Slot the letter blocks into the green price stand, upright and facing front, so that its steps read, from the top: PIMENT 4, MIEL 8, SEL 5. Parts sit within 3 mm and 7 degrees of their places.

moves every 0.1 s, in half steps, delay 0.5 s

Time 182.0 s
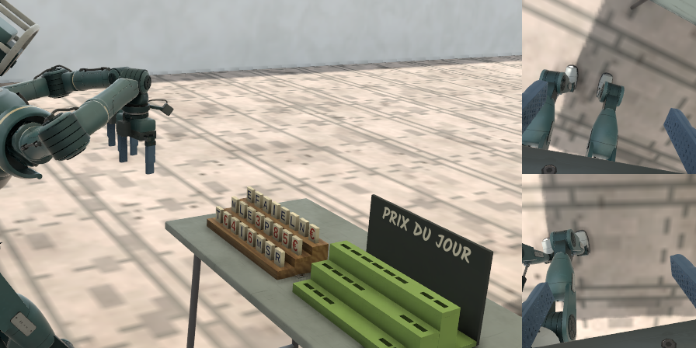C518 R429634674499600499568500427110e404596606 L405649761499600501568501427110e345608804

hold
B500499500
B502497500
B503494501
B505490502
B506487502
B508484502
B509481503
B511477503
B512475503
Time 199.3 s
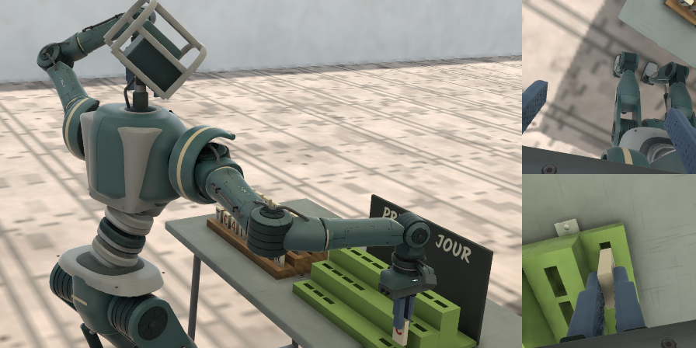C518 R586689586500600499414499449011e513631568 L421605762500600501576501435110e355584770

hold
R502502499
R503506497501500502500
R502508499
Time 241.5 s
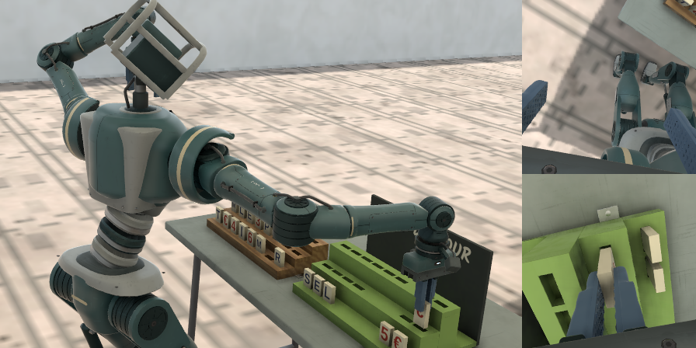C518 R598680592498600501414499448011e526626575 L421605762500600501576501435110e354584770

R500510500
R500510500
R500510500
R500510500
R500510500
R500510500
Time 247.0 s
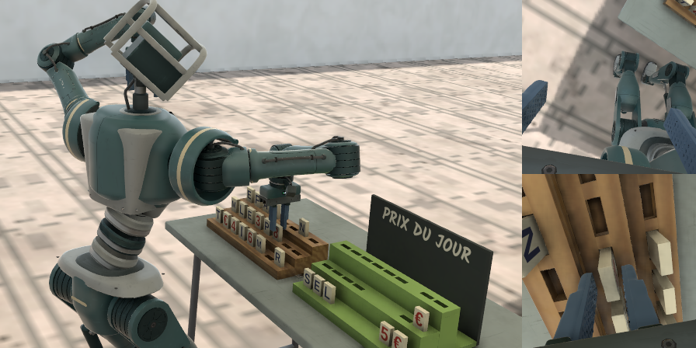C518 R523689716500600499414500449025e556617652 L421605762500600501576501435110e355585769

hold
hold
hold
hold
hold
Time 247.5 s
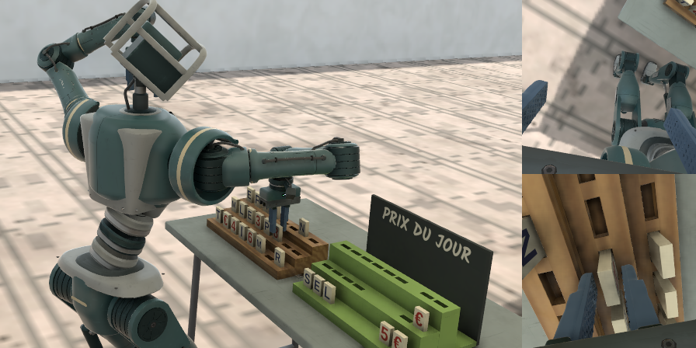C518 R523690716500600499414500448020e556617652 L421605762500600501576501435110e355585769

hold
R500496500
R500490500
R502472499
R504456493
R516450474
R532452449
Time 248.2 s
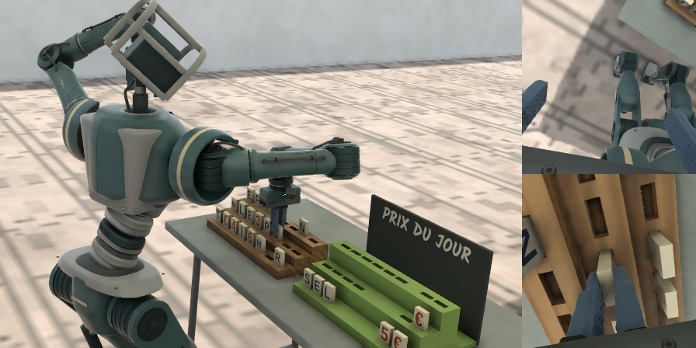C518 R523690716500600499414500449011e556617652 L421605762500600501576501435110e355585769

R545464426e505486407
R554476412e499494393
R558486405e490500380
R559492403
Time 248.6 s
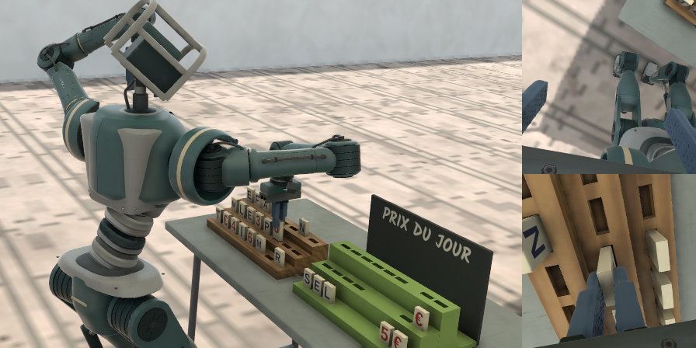C518 R523683715500600499414500448011e556613648 L421605762500600501576501435110e355585769

R559494403
R561494401
R561496403
R558496405
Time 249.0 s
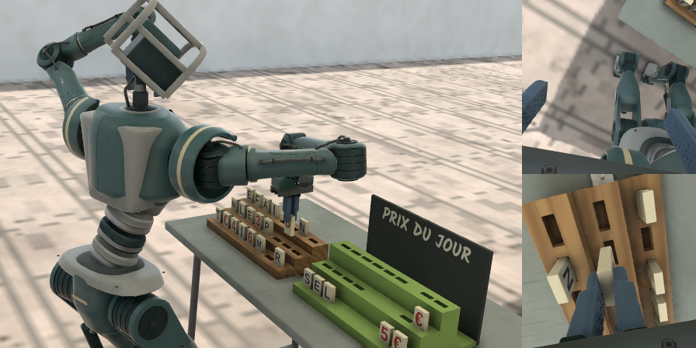C518 R533676699500600500414500448011e556612625 L421605762500600500576501434110e354584770

R559496403
R559494403
R559496401
R561496401
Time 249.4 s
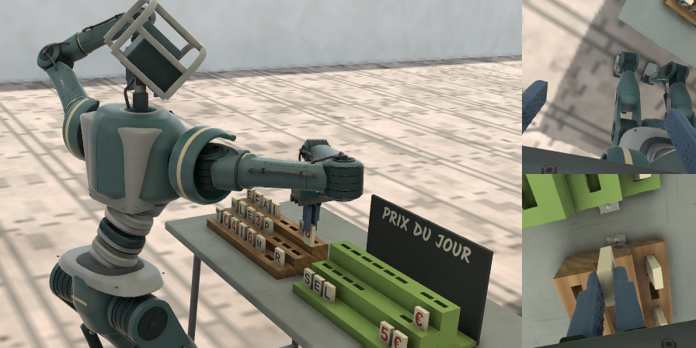C518 R545675679499600500414499448011e549617601 L421604762500600501576501435110e355584770

R559496403e449524453
R559496403e455524461
R559496403e461518469
R557496402e468510476
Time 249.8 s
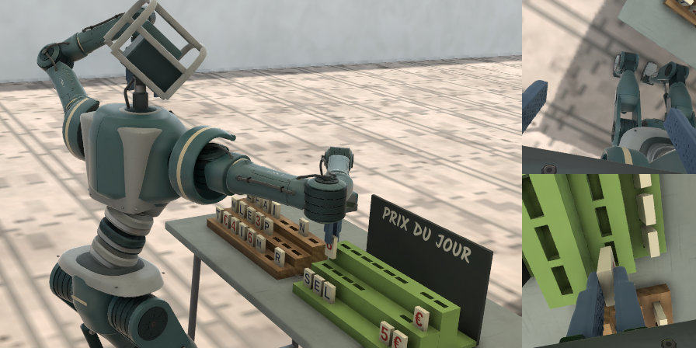C518 R558674659499600500414499448011e537621584 L421605762500600500576500435110e355584770

R557496402e477508485
R559498403e483508488
R558502405e493504496
R556508406e495500496
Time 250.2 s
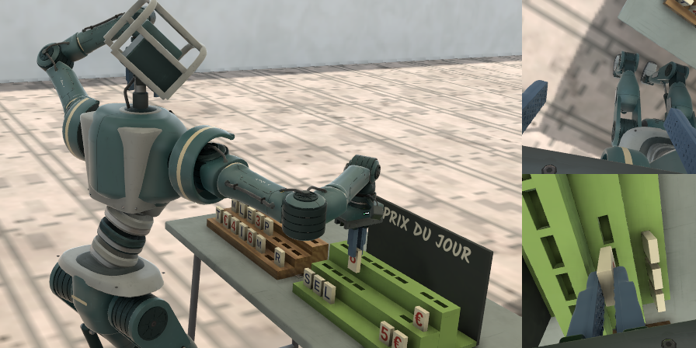C518 R570673639498600501414499448011e527626576 L421605762500600501576501435110e355584770

R548518418498500499500e500498500
R538528436
R524532463
R510530482
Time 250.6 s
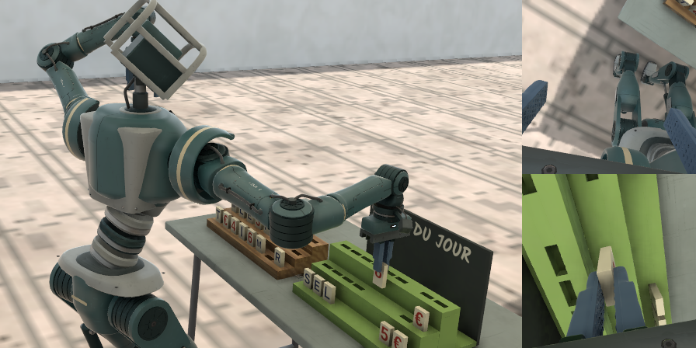C518 R582672618498600501414499448011e523627573 L421605762500600501576501435110e355584770

R503516497
hold
R500500500
hold
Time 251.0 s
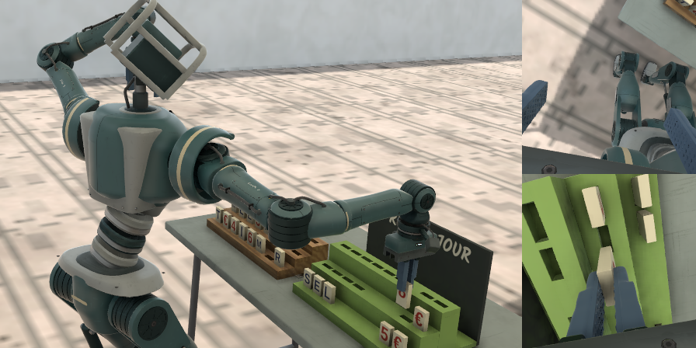C518 R592677603498600501414499448011e523627573 L421604762500600501576501434110e354584770

hold
R500502500
R500506500
R498508499
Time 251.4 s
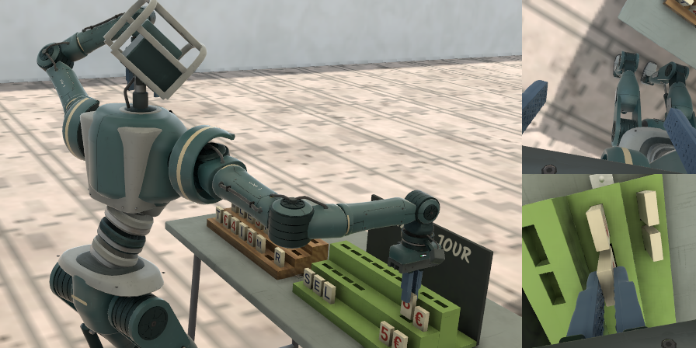C518 R592680602498600501414499448011e523627573 L421605762500600501576501435110e354584770

R498510499
R500510500
R500510500
R500512500
R500512500
R500510500
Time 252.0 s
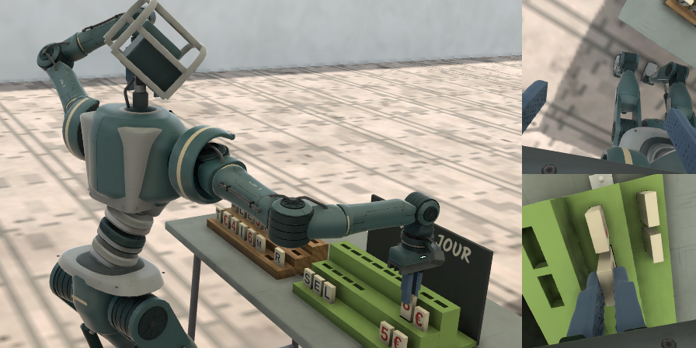C518 R592681602498600501414499448011e523627573 L421605762500600501576501435110e355584770

R500508500
R500506500
hold
hold
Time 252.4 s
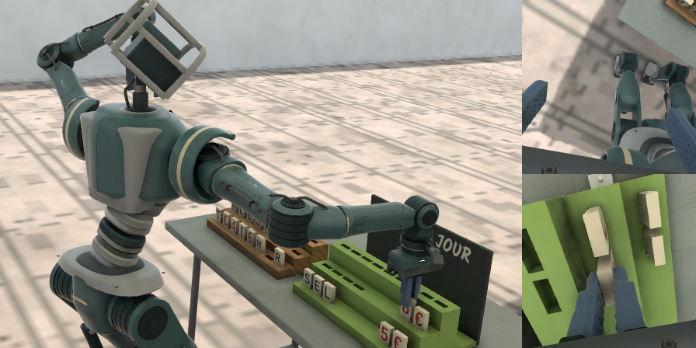C518 R592683602498600501414499448011e523627573 L421605762500600501576501435110e355584770

R500500500500500500514
hold
hold
hold
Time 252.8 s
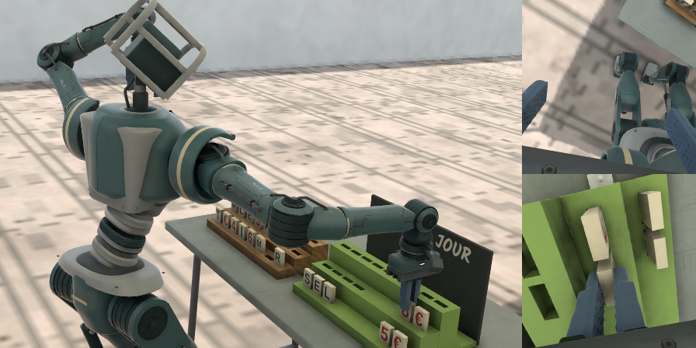C518 R592685602498600501414499448011e523626573 L420605762500600501576501435110e355584770

R500498500
R500494500
R499480502
R499460502e500502500
R492446514e500504500
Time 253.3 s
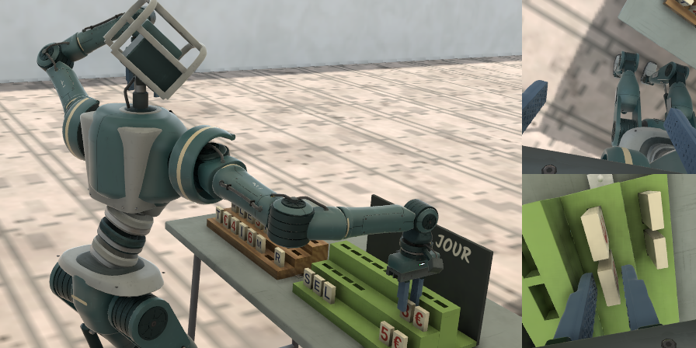C518 R592685602498600501414499448025e523626573 L421605762500600501576501435110e354584770

R481440536e498504499
R465450560e500502500
R454470582e500500500
R446488594e507498504
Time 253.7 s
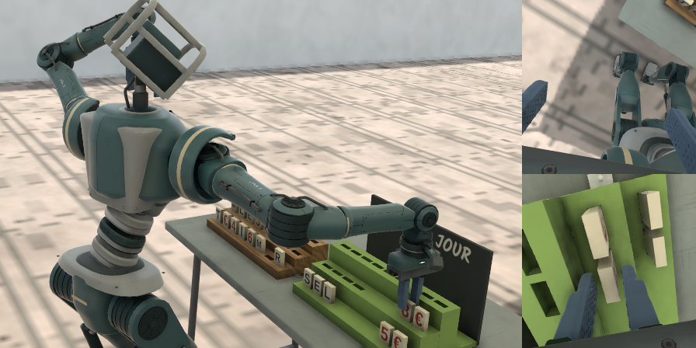C518 R592682602498600501414499448025e523626573 L421605762500600501576501435110e355584770

R440496601501500502500e512496508
R440498601e517494512
R440498601502500501500e523492515
R442500602e531486522
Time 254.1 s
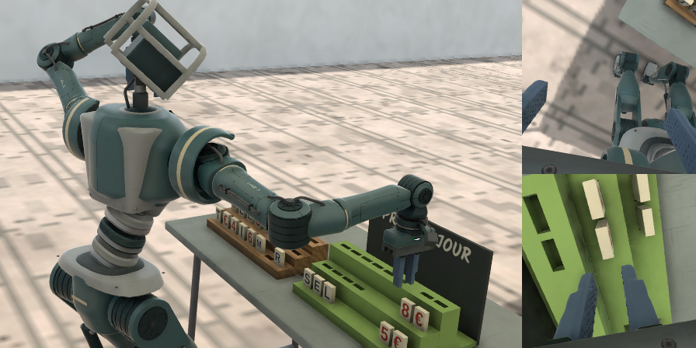C518 R587671611499600500414499448025e523627573 L421605762500600501576501435110e355584770

R440500601e539486531
R440498601
R440498601
R440500601
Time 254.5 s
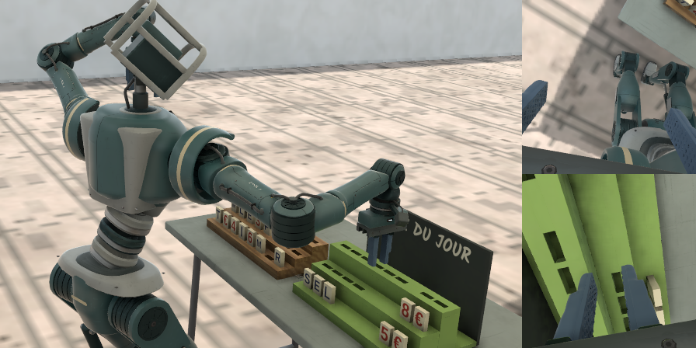C518 R575670631498600500414499448025e527626575 L421604762500600501576501434110e355584770

R442498602502500501500
R440498601
R441498599
R441498599e549466594
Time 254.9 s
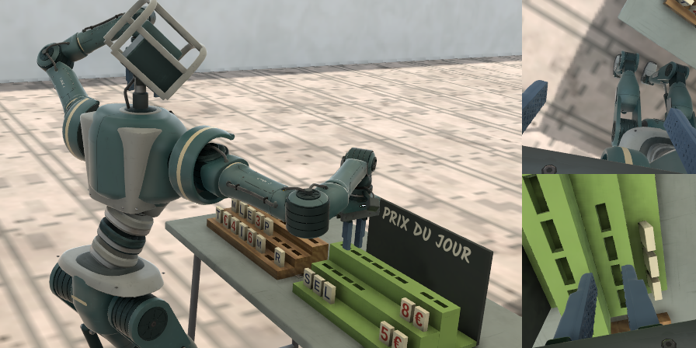C518 R562669651499600500414499448025e536622583 L421605762500600501576501435110e355584770

R441498599e543462601
R440498601502500501500
R439500599
R441498599
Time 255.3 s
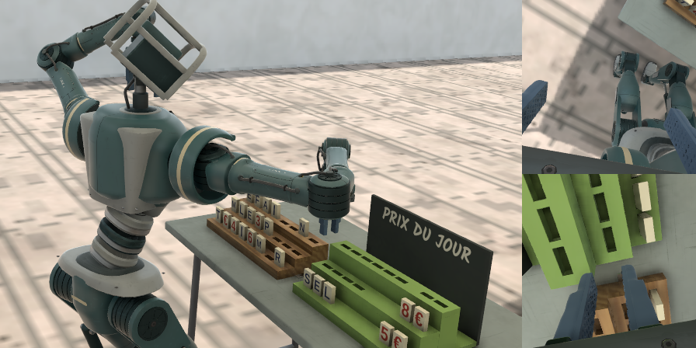C518 R550669672499600500414499448025e548617600 L421605762500600501576501435110e355584769

R441498599
R441498599
R441498597e487484617
R441498599e477482618
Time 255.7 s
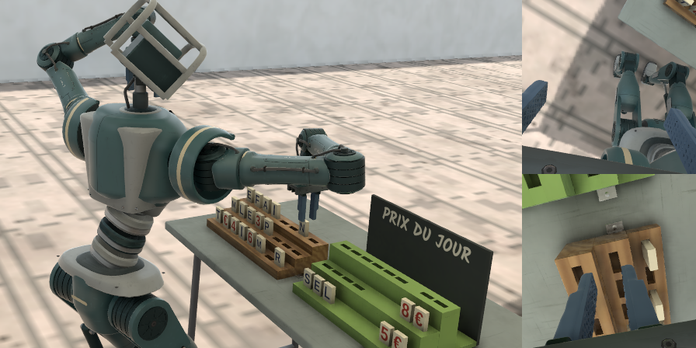C518 R537669693500600500414499448025e556610623 L421605762500600501576501435110e355584770

R441498599
R441498597
R441500597500500500500
R441508597
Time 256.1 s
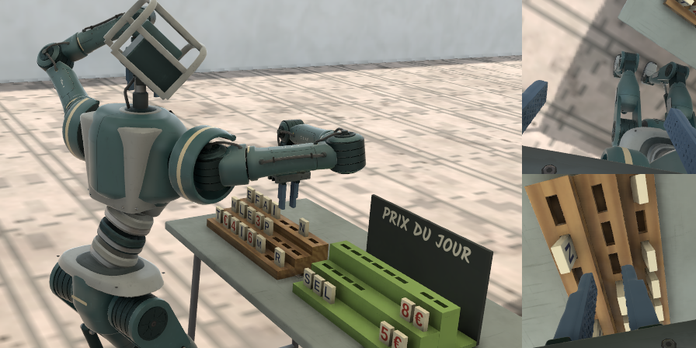C518 R525668713500600500414500449025e556607648 L421605762500600501576501435110e355584769

R442516595
R449534587
R457552575
R469568553
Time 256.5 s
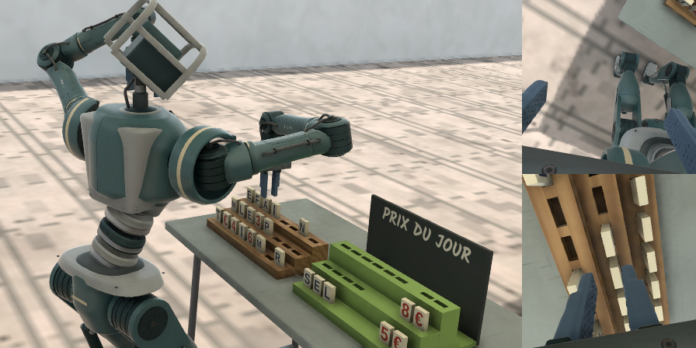C518 R512668734500600499414500449025e548606672 L421605762500600501576501435110e355584769

R482574532
R494568513
R499550502
R502530501
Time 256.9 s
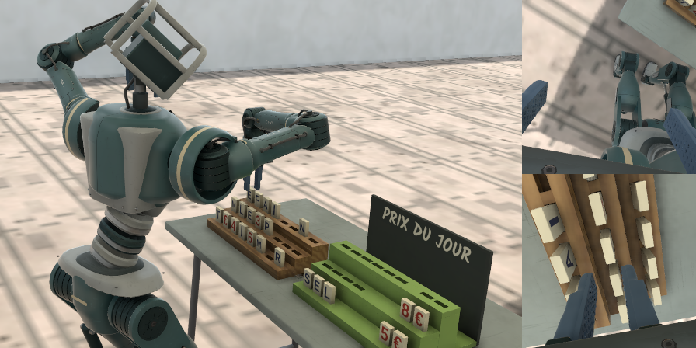C518 R500673753500600499414499449025e536611690 L420605762500600501576501435110e355584769

hold
hold
hold
hold
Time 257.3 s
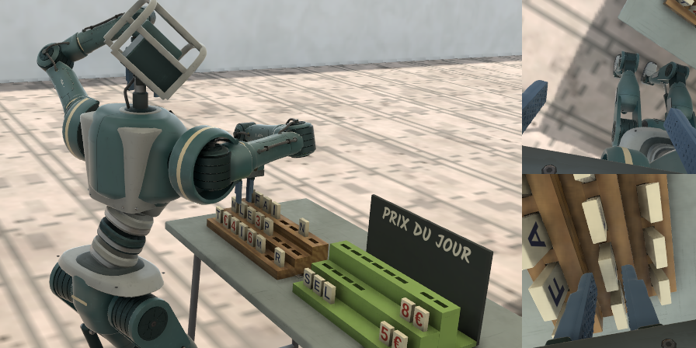C518 R497687759500600499414500449025e532618695 L421605762500600501576501435110e355584769

R500500500500500500475
hold
hold
hold
hold
